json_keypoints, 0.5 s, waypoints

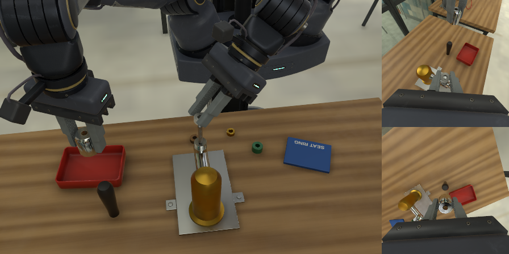R 570 -426 227, 0 0 -100, -46 -89 0, 35. L 520 -232 200, 23 -65 -72, -94 -33 0, 21. Camera 973 -305 658, -68 8 -73, 16 99 -4
{"right": {"points": [569.5, -425.8, 347.3, 582.6, -401.6, 227.3, 557.3, -450.5, 227.3]}, "left": {"points": [492.1, -154.1, 286.1, 500.4, -239.3, 199.5, 539.1, -225.6, 199.5]}}

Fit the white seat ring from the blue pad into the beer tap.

{"right": {"points": [569.6, -426.1, 347.4, 580.3, -406.3, 227.4, 559.6, -446.2, 227.4]}, "left": {"points": [492.3, -154.0, 277.7, 503.3, -238.2, 191.1, 536.5, -226.4, 191.1]}}
